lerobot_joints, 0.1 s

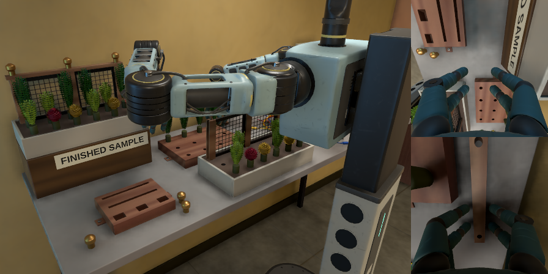R joints 81 22 -98 58 89 -76 45, 587 -155 20, 0 0 -100, 99 -14 0, 32, tips 19 -24 131, 19 24 131, -19 24 131, -19 -24 131. L joints 92 66 -84 108 -87 97 32, 453 291 180, -1 0 -100, 98 -19 0, 38, tips 19 27 131, 19 -27 131, -19 -27 131, -19 27 131. Torso joints 668. Base. Camera -289 842 552, 63 -66 -41, -73 -69 0
{"right_j1.pos": 81.4, "right_j2.pos": 21.9, "right_j3.pos": -97.5, "right_j4.pos": 58.3, "right_j5.pos": 88.9, "right_j6.pos": -76.5, "right_j7.pos": 44.8, "right_grip.pos": 29, "right_thumb_x.pos": 18.6, "right_thumb_y.pos": -24.0, "right_thumb_z.pos": 130.9, "right_index_x.pos": 18.6, "right_index_y.pos": 24.2, "right_index_z.pos": 131.0, "right_middle_x.pos": -18.6, "right_middle_y.pos": 24.3, "right_middle_z.pos": 130.9, "right_ring_x.pos": -18.6, "right_ring_y.pos": -24.1, "right_ring_z.pos": 131.0, "left_j1.pos": 91.6, "left_j2.pos": 65.6, "left_j3.pos": -83.8, "left_j4.pos": 107.9, "left_j5.pos": -86.8, "left_j6.pos": 97.1, "left_j7.pos": 31.7, "left_grip.pos": 34, "left_thumb_x.pos": 18.7, "left_thumb_y.pos": 27.1, "left_thumb_z.pos": 131.2, "left_index_x.pos": 18.6, "left_index_y.pos": -27.1, "left_index_z.pos": 131.1, "left_middle_x.pos": -18.6, "left_middle_y.pos": -27.0, "left_middle_z.pos": 131.1, "left_ring_x.pos": -18.6, "left_ring_y.pos": 27.1, "left_ring_z.pos": 130.9, "t1.pos": 667.5, "forward.pos": 0.0, "left.pos": 0.0, "turn_left.pos": 0.0}

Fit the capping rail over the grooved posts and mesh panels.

{"right_j1.pos": 80.8, "right_j2.pos": 21.8, "right_j3.pos": -97.6, "right_j4.pos": 57.9, "right_j5.pos": 88.6, "right_j6.pos": -75.8, "right_j7.pos": 44.6, "right_grip.pos": 29, "right_thumb_x.pos": 18.6, "right_thumb_y.pos": -23.9, "right_thumb_z.pos": 130.8, "right_index_x.pos": 18.6, "right_index_y.pos": 23.6, "right_index_z.pos": 131.1, "right_middle_x.pos": -18.6, "right_middle_y.pos": 23.9, "right_middle_z.pos": 130.9, "right_ring_x.pos": -18.6, "right_ring_y.pos": -23.5, "right_ring_z.pos": 130.9, "left_j1.pos": 91.6, "left_j2.pos": 65.6, "left_j3.pos": -83.8, "left_j4.pos": 108.0, "left_j5.pos": -86.8, "left_j6.pos": 97.1, "left_j7.pos": 31.7, "left_grip.pos": 34, "left_thumb_x.pos": 18.7, "left_thumb_y.pos": 27.0, "left_thumb_z.pos": 131.2, "left_index_x.pos": 18.6, "left_index_y.pos": -27.2, "left_index_z.pos": 131.1, "left_middle_x.pos": -18.6, "left_middle_y.pos": -27.2, "left_middle_z.pos": 130.5, "left_ring_x.pos": -18.6, "left_ring_y.pos": 26.5, "left_ring_z.pos": 131.0, "t1.pos": 667.6, "forward.pos": 0.0, "left.pos": 0.0, "turn_left.pos": 0.0}
